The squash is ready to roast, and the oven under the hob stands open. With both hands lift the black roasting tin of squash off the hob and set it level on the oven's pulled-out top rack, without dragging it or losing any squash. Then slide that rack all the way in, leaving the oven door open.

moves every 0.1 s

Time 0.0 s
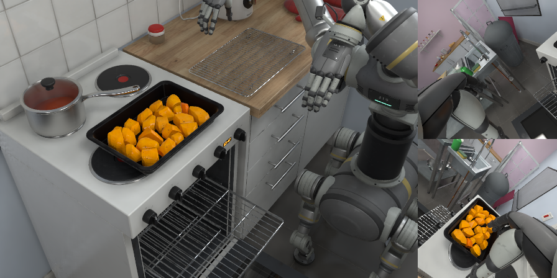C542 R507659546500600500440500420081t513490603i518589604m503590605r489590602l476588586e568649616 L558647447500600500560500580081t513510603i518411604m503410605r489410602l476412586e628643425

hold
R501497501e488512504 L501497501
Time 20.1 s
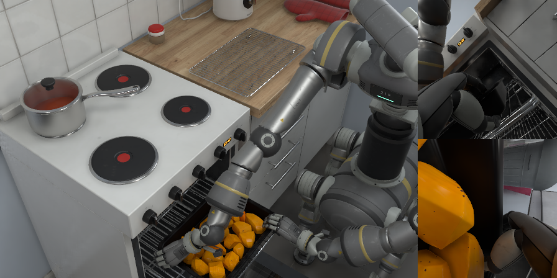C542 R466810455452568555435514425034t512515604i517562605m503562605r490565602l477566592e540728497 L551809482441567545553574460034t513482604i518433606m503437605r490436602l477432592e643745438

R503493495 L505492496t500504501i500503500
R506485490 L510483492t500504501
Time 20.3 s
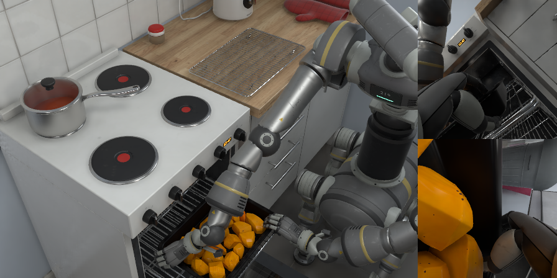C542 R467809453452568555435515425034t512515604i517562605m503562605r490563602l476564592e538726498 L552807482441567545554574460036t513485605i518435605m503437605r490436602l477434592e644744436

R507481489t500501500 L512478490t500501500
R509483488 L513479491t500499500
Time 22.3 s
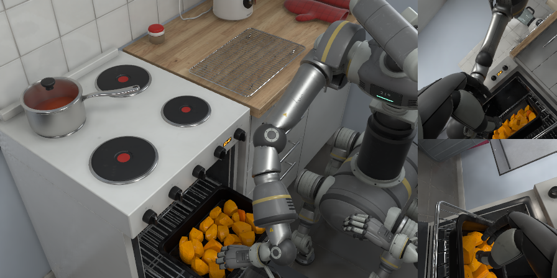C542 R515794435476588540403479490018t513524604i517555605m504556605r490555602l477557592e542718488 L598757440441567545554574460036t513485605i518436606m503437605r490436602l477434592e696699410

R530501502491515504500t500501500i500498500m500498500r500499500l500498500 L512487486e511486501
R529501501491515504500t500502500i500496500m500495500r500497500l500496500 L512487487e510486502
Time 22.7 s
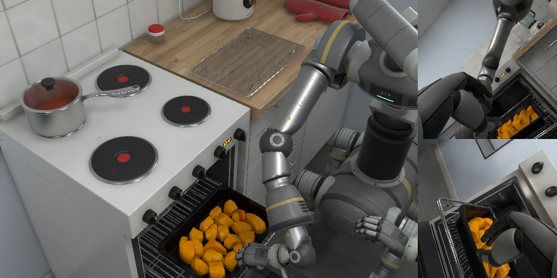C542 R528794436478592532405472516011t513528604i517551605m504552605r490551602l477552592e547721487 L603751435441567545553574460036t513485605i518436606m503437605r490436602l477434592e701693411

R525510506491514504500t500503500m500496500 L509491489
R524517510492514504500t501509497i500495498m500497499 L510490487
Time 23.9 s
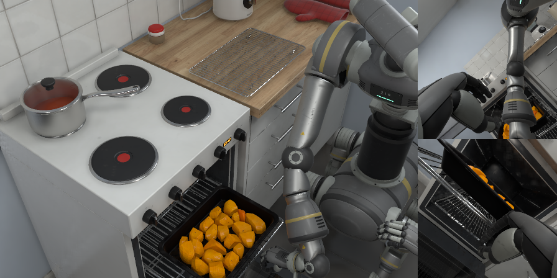C542 R544821451475595519424469558003t513531604i518547605m503547605r490548602l477550592e564740491 L612742424441567545553574460036t513485605i518436606m503437605r490436602l477434592e709688414

hold
R496500503
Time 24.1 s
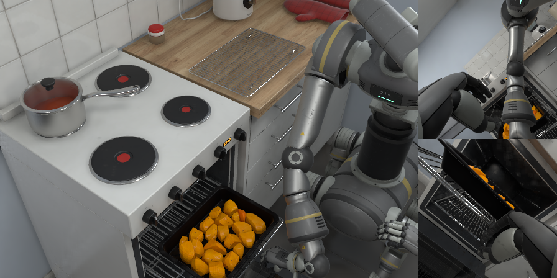C542 R544821451475595519424469557004t513531604i518548605m503547605r490548602l477550592e564740491 L612742424441567545553574460036t513485605i518436606m503437605r490436602l477434592e709688414

R492500506501500501500
R490500508
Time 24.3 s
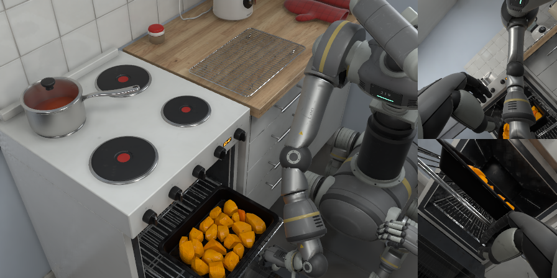C542 R542821452475595520425468557004t513531604i518548605m503547605r490548602l477550592e563740492 L612742424441567545553574460036t513485605i518436606m503437605r490436602l477434592e709688414

R491500507501500501500
R489500508
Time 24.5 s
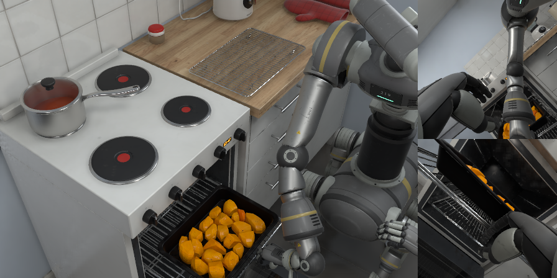C542 R541821454474594520425467557003t513531604i518548605m503546605r490548602l477550592e561740493 L612742424441567545553574460036t513485605i518436606m503437605r490436602l477434592e709688414

R489500508m500502500
R488500509501500502500
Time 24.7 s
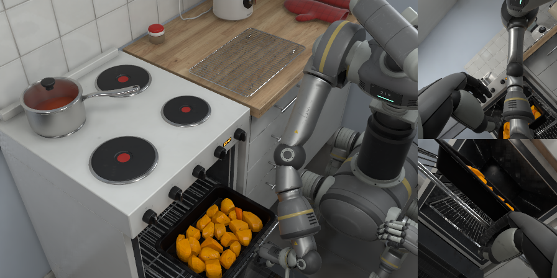C542 R538821456474594521425467557003t513531604i518548605m503546605r490548602l477550592e558740495 L612742424441567545553574460036t513485605i518436606m503437605r490436602l477434592e709688414

R488500509503500503500m500503501
R484501513504500505500
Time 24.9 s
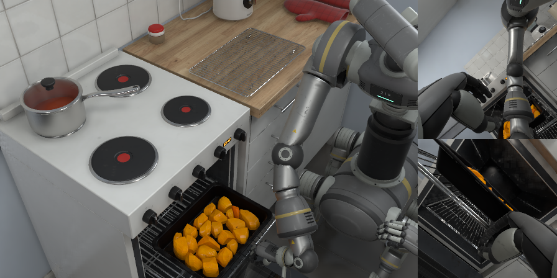C542 R536821458471593522426464556003t513531604i518548605m504546604r490548602l477550592e558740496 L612742424441567545553574460036t513485605i518436606m503437605r490436602l477434592e709688414

R479501516505500506500
R474500520505500507500m500504501
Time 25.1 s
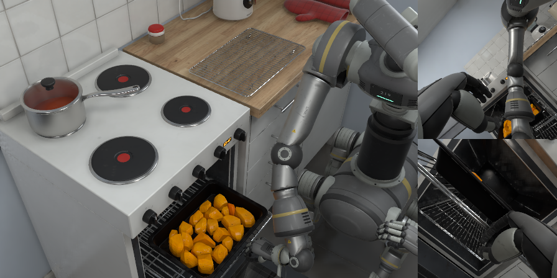C542 R531821461467591526428458555003t513531604i518548605m504547605r490548602l477550592e557741497 L612742424441567545553574460036t513485605i518436606m503437605r490436602l477434592e709688414

R471500522505500507500
R469501524506500507500
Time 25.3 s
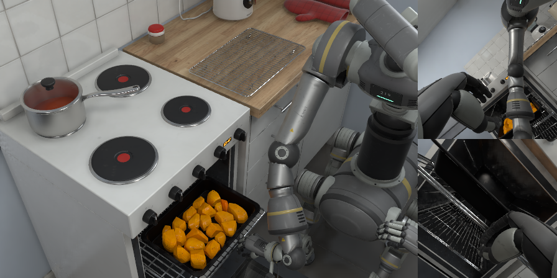C542 R524821466462588529430452553004t513531604i518548605m504547605r490548602l477550592e555742499 L612742424441567545553574460036t513485605i518436606m503437605r490436602l477434592e709688414

R468501525506500508500m499504502e492501507
R467501525505500507500e489500509
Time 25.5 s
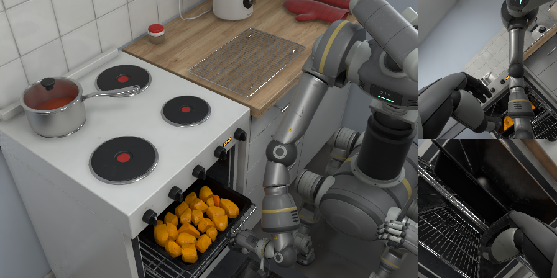C542 R517821472457584533433445551004t513531604i518548605m504547605r490548602l477550592e553742501 L612742424441567545553574460036t513485605i518436606m503437605r490436602l477434592e709688414

R467500525504500505500e487500512
R467500525503500504500e487500514
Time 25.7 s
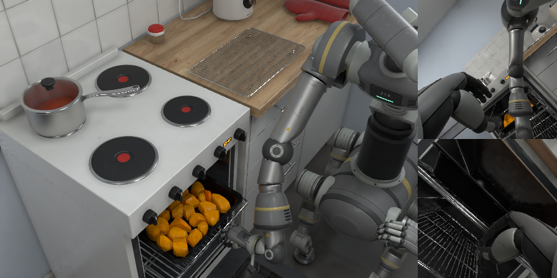C542 R510821477454581536436441549004t513531604i518548605m503548605r490548602l477550592e550742503 L612743424441567545553574460036t513485605i518436606m503437605r490436602l477434592e709688414

R468500525503499504500m500503501e490500513
R471501523503500504500e492501511
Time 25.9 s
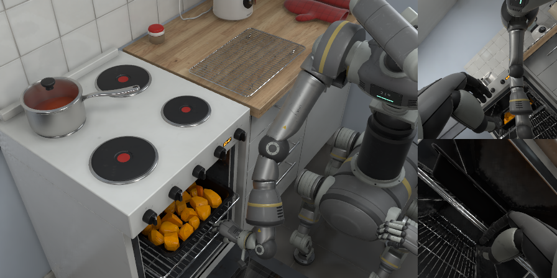C542 R502821483451579538437438547004t513531604i518548605m503548606r490548602l477550592e548742506 L612742424441567545553574460036t513485605i518436606m503437605r490436602l477434592e709688414

R474500521503500503500e494501508
R478500517502500502500 L500500499
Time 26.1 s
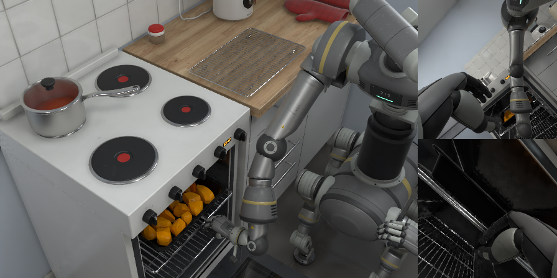C542 R496821487449576540439435546005t513531604i518548605m503549606r490548602l477550592e547742508 L612743424441567545554574460036t513485605i518436606m503437605r490436602l477434592e709688414

R481500514501500502500
R487501510501500502500
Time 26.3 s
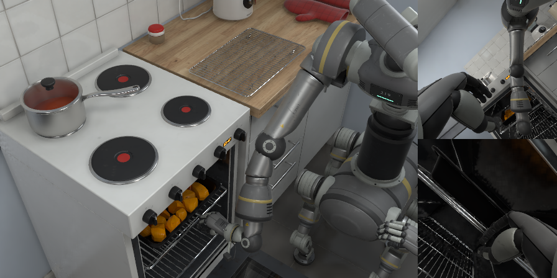C542 R492821491448575540440434545005t513531604i518548605m503549606r490548602l477550592e546743509 L612742424441567545553574460036t513485605i518436606m503437605r490436602l477434592e709688414

R492501506m500501500
R496500503
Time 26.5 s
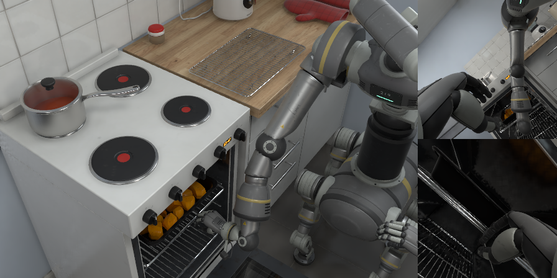C542 R490821492447574541441433545005t513531604i518548605m503550606r490548602l477550592e547743509 L612743424441567545554574460036t513485605i518436606m503437605r490436602l477434592e709688414

Rm500499499
hold
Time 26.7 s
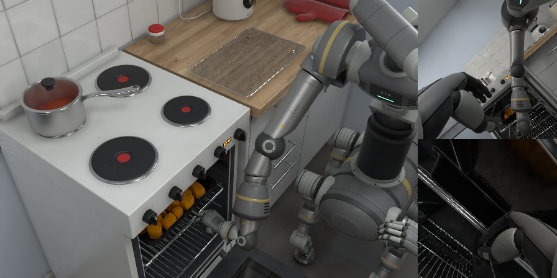C542 R489821493447574541441433545005t513531604i518548605m503549605r490548602l477550592e546743510 L612742424441567545553574460036t513485605i518436606m503437605r490436602l477434592e709688414

hold
R499500500
R498500501m500499500
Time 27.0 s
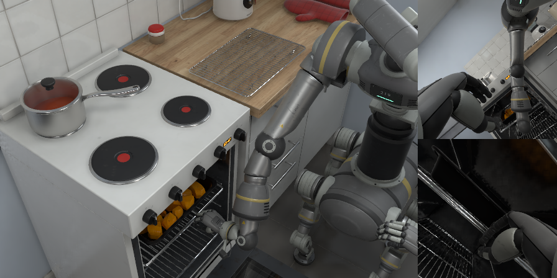C542 R489821493447574541441433545004t513531604i518548605m503548605r490548602l477550592e546743510 L612742424441567545553574460036t513485605i518436606m503437605r490436602l477434592e709688414

R497500503
R496500504
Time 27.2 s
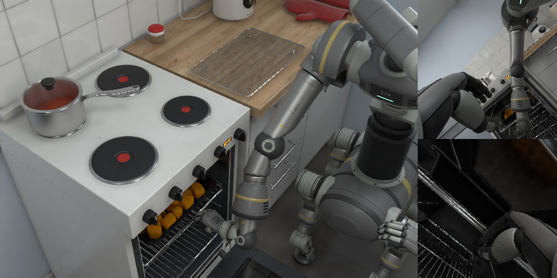C542 R489821493447574541441433545003t513531604i518548605m503546604r490548602l477550592e546743510 L612742424441567545553574460036t513485605i518436606m503437605r490436602l477434592e709688414

R495500504m500502501
R495500503
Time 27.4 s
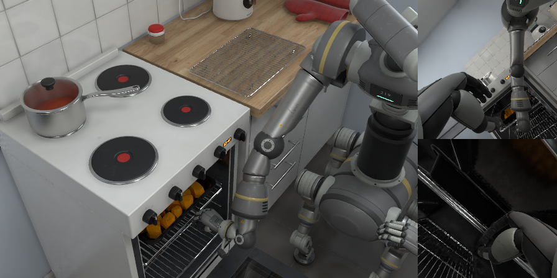C542 R488821494447575541441433545003t513531604i518548605m503545604r490548602l477550592e545743511 L612742424441567545553574460036t513485605i518436606m503437605r490436602l477434592e709688414

R495500504m500504502
R494500505
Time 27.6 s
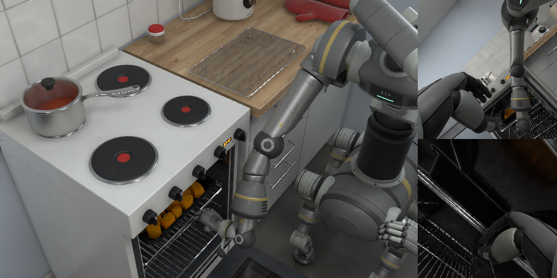C542 R488821494447574541441433545001t513531604i518548605m504542603r490547602l477550592e545743511 L612742424441567545553574460036t513485605i518436606m503437605r490436602l477434592e709688414

R493500505m500507503
R500501500m500509504r499502500
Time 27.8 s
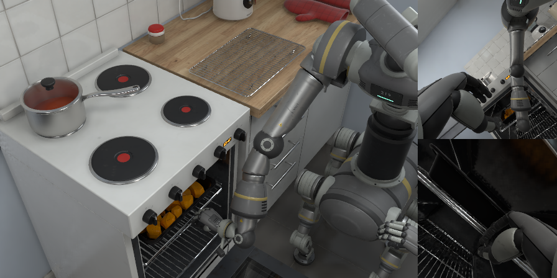C542 R487820494447574541441433545001t513531604i518548605m504541603r490546602l477550592e545743511 L612742424441567545553574460036t513485605i518436606m503437605r490436602l477434592e709688414

Rm500512505r499503501
Rm500511504
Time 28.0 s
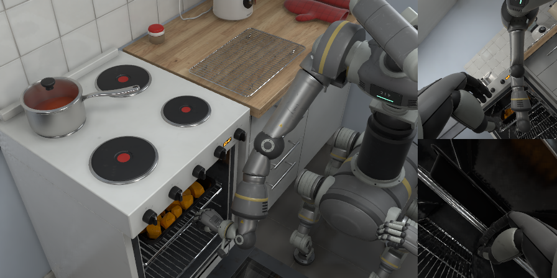C542 R488821494447574541441433545003t513531604i518548605m504545605r489549602l477550592e545743511 L612742424441567545553574460036t513485605i518436606m503437605r490436602l477434592e709688414

Rm500510503
Rm500510503
hold
R503499498t500499500i500501500m500511503l500501500
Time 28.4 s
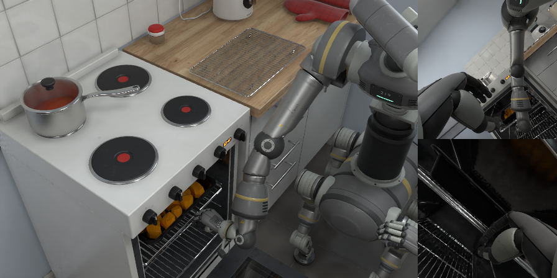C542 R488821494447575541441433545003t513531604i518548605m504546605r489549602l477550592e545743511 L612742424441567545553574460036t513485605i518436606m503437605r490436602l477434592e709688414

R511498491m500512503
R521498483t500498500i500502500m500510502r500502500l500502500
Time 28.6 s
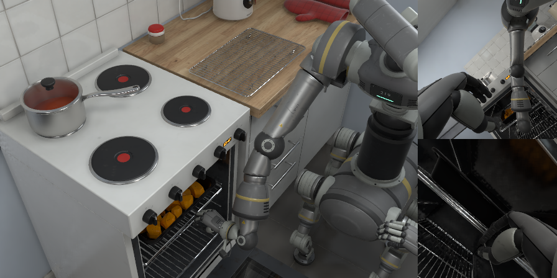C542 R490820492447574541441433545009t513530604i518548605m504555607r489549602l477550592e546743510 L612742424441567545553574460036t513485605i518436606m503437605r490436602l477434592e709688414

R529498476m500498499
R533496472499500498500t500496500i500504500m500496498r500504500l500504500
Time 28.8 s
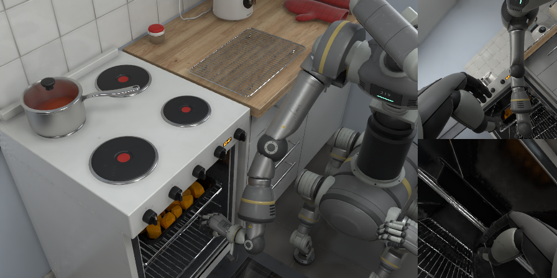C542 R497820487447575541441433545011t513529604i518549605m504558608r489550602l477551592e549743507 L612742424441567545553574460036t513485605i518436606m503437605r490436602l477434592e709688414

R534494470496500494500t500493500i500507500m500499498r500507500l500507500
R533492469494500492500t500496500i500504500m500499499r500503500l500504500
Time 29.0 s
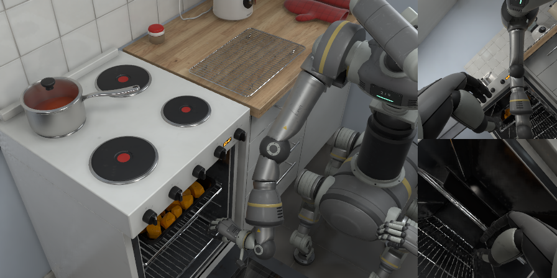C542 R504819480450578538438437547014t513527604i518552605m504554606r489553602l476554592e549742505 L612742424441567545553574460036t513485605i518436606m503437605r490436602l477434592e709688414

R532492469494500492500t500495500i500505500m500503499r500505500l500505500e498491489
R531493471494500493500t500498500i500502500m500501499r500502500l500502500e502492487
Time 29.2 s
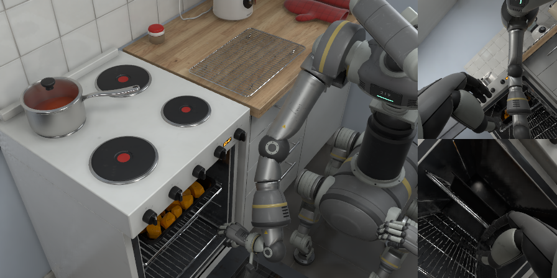C542 R512817473455582535434443550018t513524604i518555605m504555605r489555602l476557592e548740503 L612742424441567545553574460036t513485605i518436606m503437605r490436602l477434592e709688414

R528494473495500494500t500495500i500505500m500505500r500505500l500505500e505494488
R522495479496500495500t500497500i500502500m500502500r500502500l500502500e506497490
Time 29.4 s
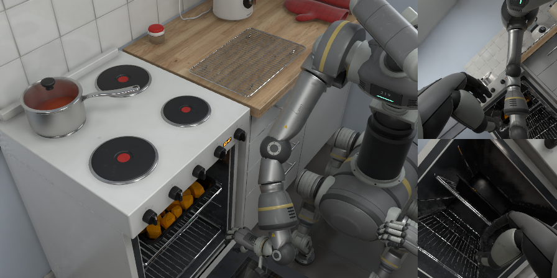C542 R518816467459586531432449552022t512522604i518557605m504557605r489558602l476559592e549739500 L612742424441567545553574460036t513485605i518436606m503437605r490436602l477434592e709688414

R516496484497500497500t500495500i500505500m500505500r501505500l500505500
R509498491498500498500t500493500i500507500m500507500r501507500l501507500
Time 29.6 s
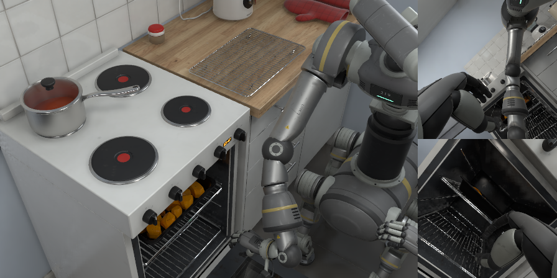C542 R522815463461588529430452553026t512520604i518559605m504559605r489560602l476561592e551738499 L612742424441567545553574460036t513485605i518436606m503437605r490436602l477434592e709688414

R504500497t500490500i500510500m500510500r500510500l501510500
Rt500488500i500511500m500511500r500511500l500511500
